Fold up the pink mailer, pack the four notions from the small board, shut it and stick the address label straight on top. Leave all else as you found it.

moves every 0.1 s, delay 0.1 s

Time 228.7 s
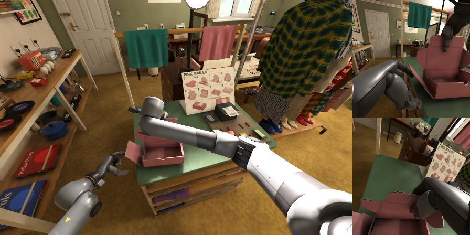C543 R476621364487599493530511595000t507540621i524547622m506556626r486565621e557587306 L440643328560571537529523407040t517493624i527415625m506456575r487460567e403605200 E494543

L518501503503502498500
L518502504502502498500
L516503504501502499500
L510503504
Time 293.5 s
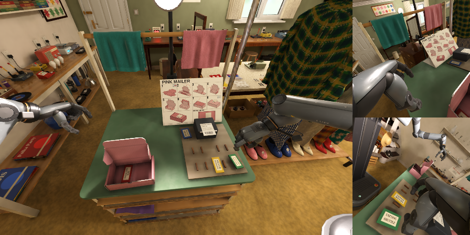C543 R576625336487599500402487485033t517512611i527580612m506544575r487540566e621538269 L403592345536593507483514402040t517493624i527415625m506456575r487460567e379584235 E494543

hold
hold
hold
R501500501
hold
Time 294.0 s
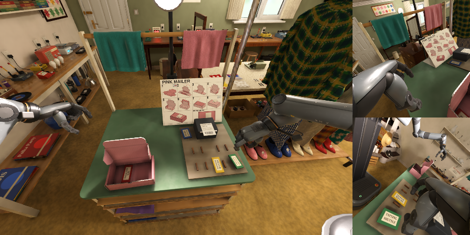C543 R577625337488599500402488485033t517512611i527580612m506544575r487540566e621538269 L403592345536593507483514402040t517493624i527415625m506456575r487460567e379584235 E494543

hold
R500522500500501500500t500499501i500501501e498507508
R500544500t499494508i500507509e496516515
R499552499500501500500t499491512i500507512e495521517
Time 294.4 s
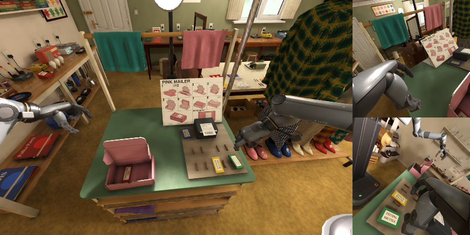C543 R577629337488599500402488486034t517512611i527581612m506544575r487540566e621539270 L403592345536593507483514402040t517493624i527415625m506456575r487460567e379584235 E494543

R499549499
R500538499i500502504
R500525499i500501501
R500514499
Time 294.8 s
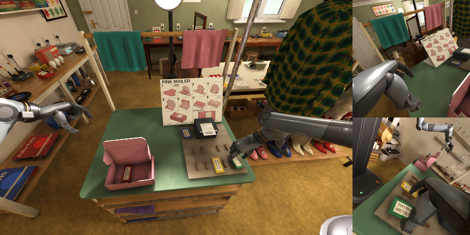C543 R577649336488599500402488487046t516503623i527588624m506544575r487540566e618548277 L403592345536593507483513402040t517493624i527415625m506456575r487460567e379584235 E494543

R500507500
R500503500
hold
hold
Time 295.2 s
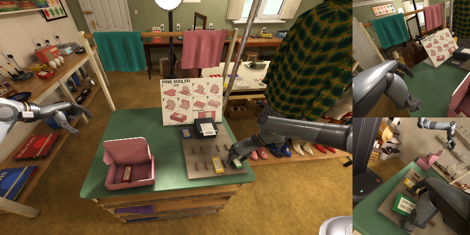C543 R577653336488599500402488487047t516503623i527589624m506544575r487540566e618551278 L403592345536593507483514402040t517493624i527415625m506456575r487460567e379584235 E494543

Rt501500500
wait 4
R499501499
hold
R500502500
R500502500
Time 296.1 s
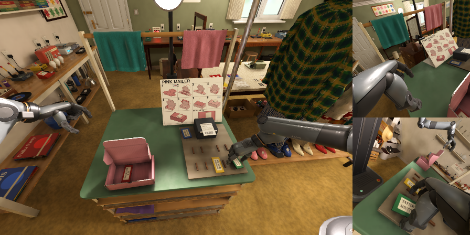C543 R577653336488599501402489487047t517502623i527589624m506544575r487540566e618551278 L403592345536593507483514402040t517493624i527415625m506456575r487460567e379584235 E494543

hold
Rt500501501
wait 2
R500502500i500495493
R501503500
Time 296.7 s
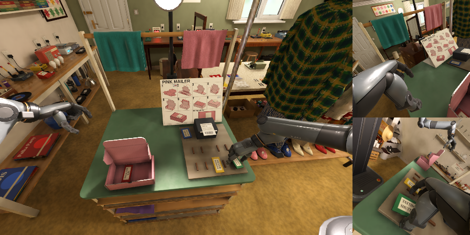C543 R577654336489599501402489487047t517503624i527589624m506544575r487540566e618551278 L403592345536593507483514402040t517493624i527415625m506456575r487460567e379584235 E494543

R501504500i500496493
R501505500i500497493
R502506500i500496493
R502508501i500495493
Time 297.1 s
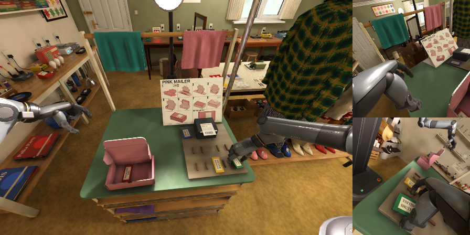C543 R577654337489599501401489487043t517503624i527582614m506544575r487540566e618551279 L403592345536593507483514402040t517493624i527415625m506456575r487460567e379584235 E494543

R502509501t500499500i500495496
R502510500i499495498
R502511500i499496500
R503512500499500502500i499495500
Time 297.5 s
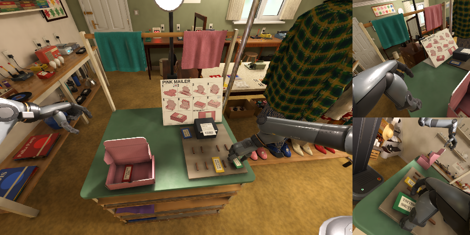C543 R578654338490600501401490487039t518505623i527575609m506544575r487540566e618552279 L403592345536593507483514402040t517493624i527415625m506456575r487460567e379584236 E494543

Rt499498500i499495500
R502512500i500495500
R502512500i499495500
Ri500495500
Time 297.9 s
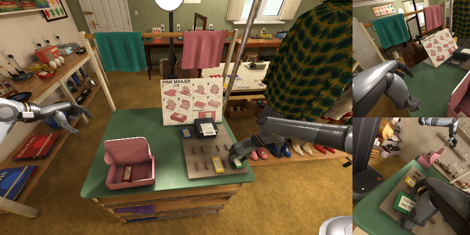C543 R578654338491600501401491487035t518506623i526570609m506544575r487540566e618552279 L403592345536593507483514402040t517493624i527415625m506456575r487460567e379585236 E494543

Ri500495500
Ri500495500
Ri500495500
Ri500495500
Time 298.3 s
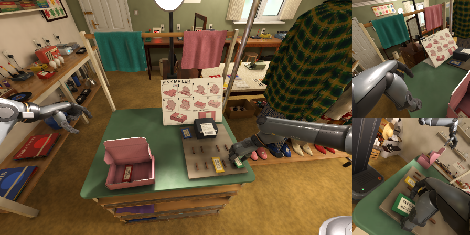C543 R578654338491600501401491487032t518506623i525564609m506544575r487540566e618552279 L403592345536593507483514402040t517493624i527415625m506456575r487460567e379584236 E494543

Ri500495500
Ri500495500
Ri500495500
Ri500495500
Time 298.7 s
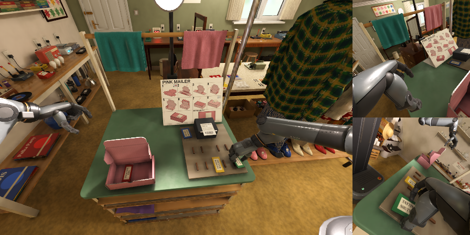C543 R578654338491600501401491487028t518506623i525557609m506544575r487540566e618552279 L403592345536593507483514402040t517493624i527415625m506456575r487460567e379584236 E494543

Ri500495499
Rt499499499i500499499
Rt499504499i500498498m500500499
Rt500509499i500496497m500500497r500500497
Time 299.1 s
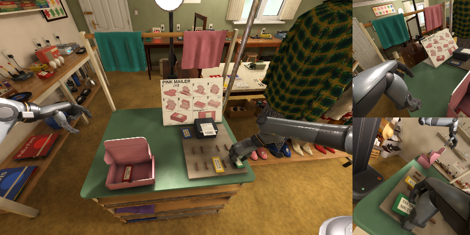C543 R578654338491600501401491487026t518506622i524553608m506544575r487540566e618552279 L403592345536593507483514402040t517493624i527415625m506456575r487460567e379584236 E494543

Rt500514499i500494496
Rm500500497r500500497
Rm500500497r500500497
Rt500511501i500499500m500500497r500500497
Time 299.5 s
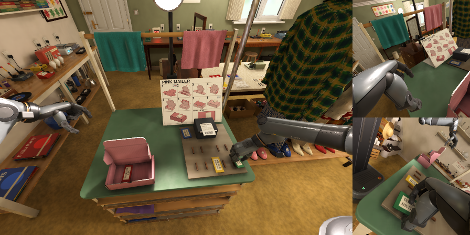C543 R579655338491600502401492488019t518510621i524548604m506544571r487540563e617552279 L403592345536593507483514402040t517493624i527415625m506456575r487460567e379584236 E494543

Rm500500497r500500497
Rm500500497r500500497
R495510499m500500497 L500501502
Rm500500497r500501498
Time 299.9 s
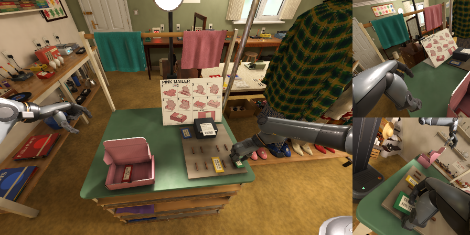C543 R579655338491600502401492488018t518511622i524547605m506544568r487540559e618552279 L403592345536593507483514402040t517493624i527415625m506456575r487460567e379584236 E494543

Rm500500497r500501498
hold
R496510499m500501498r500501499
Rr500501499
Rr500501499
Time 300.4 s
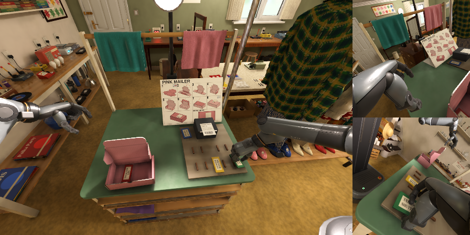C543 R579655338491600502401492488019t518510621i524547605m506545564r487542557e618552279 L403592345536593507483514402040t517493624i527415625m506456575r487460567e379584236 E494543

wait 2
R496509499t500507499i501507504m500499502r500500502
R496508499t499503496i502522510m500500506r500498506
R496507499t499499493i503533510m500499510r500498506
Rt499499494i502528507r500499505
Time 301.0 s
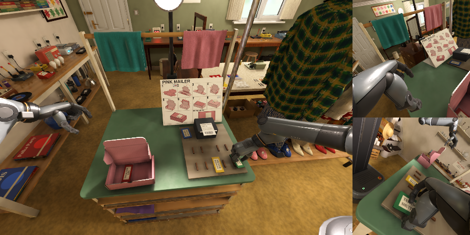C543 R579655338491600501401491488023t518510620i525554609m506544566r487542558e618552279 L403592345536593507483514402040t517493624i527415625m506456575r487460567e379584235 E494543

R495505498i503533507m500500505r500500506
R496506498i503530505m500500503
R498504499i502517502
R500498500i500499500r500500501 L501500501
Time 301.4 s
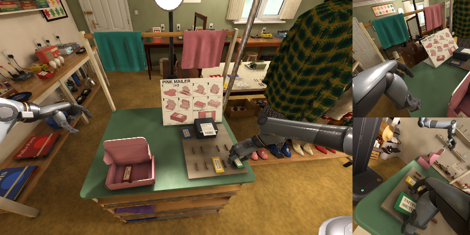C543 R578655337489599500401489487040t517509614i527587616m506544574r487541566e617553279 L403592345536593507483514402040t517493624i527415625m506456575r487460567e379584235 E494543

R501495500i499492501 L502500501
R501490500t500501500
R500476500500500501500
R500462499499500502500
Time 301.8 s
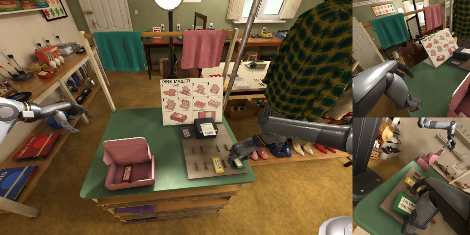C543 R578653337488599500401489487039t517509614i527585616m506544575r487541567e618551278 L403592345536593507483513402040t517493624i527415625m506456575r487460567e379584235 E494543

R500456499499500502500i500499500
R500459499499500502500e503478490
R499474500e501486495 L499500499
R499491501
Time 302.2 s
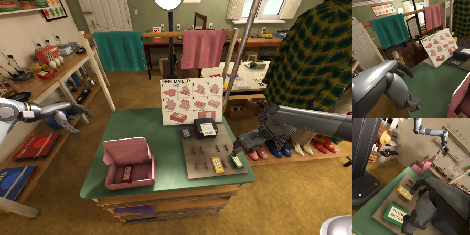C543 R578636337486599500402486487037t517510614i527583616m506544575r487541567e620542272 L403592345536593507483514402040t517493624i527415625m506456575r487460567e379584235 E494543

hold
hold
hold
hold
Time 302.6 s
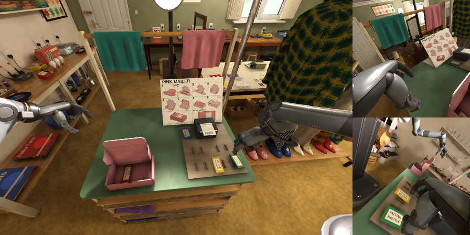C543 R578634337485599499402485487037t517510614i527583616m506544575r487541567e620541272 L403592345536593507483514402040t517493624i527415625m506456575r487460567e379584235 E494543

R502522500501501498500
R504543501502503496500
R504548501501504496500
R503539501501503497500
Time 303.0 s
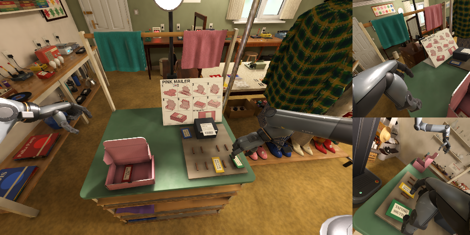C543 R579645337489599501401489490037t517510614i527583616m506544575r487541567e620545274 L403592345536593507483514402040t517493624i527415625m506456575r487460567e379584235 E494543

R501527500
R500516499
R500507500
R500502500
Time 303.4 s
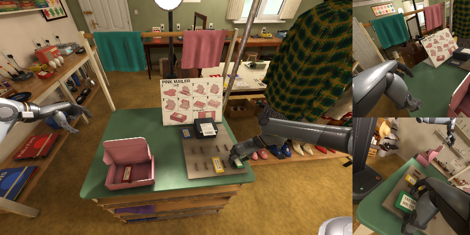C543 R579656337491600501401491492037t517510614i527583616m506544575r487541567e618552277 L403592345536593507483514402040t517493624i527415625m506456575r487460567e379584235 E494543

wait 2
Ri500495493
hold
Ri500496494
Ri500496498
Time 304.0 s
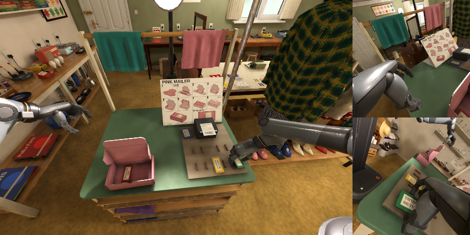C543 R579656337491600502401491492035t517509614i527579611m506544575r487541567e618552277 L403592345536593507483514402040t517493624i527415625m506456575r487460567e379584235 E494543

Ri500495500
Ri500495500
Ri500495500
Ri500495500
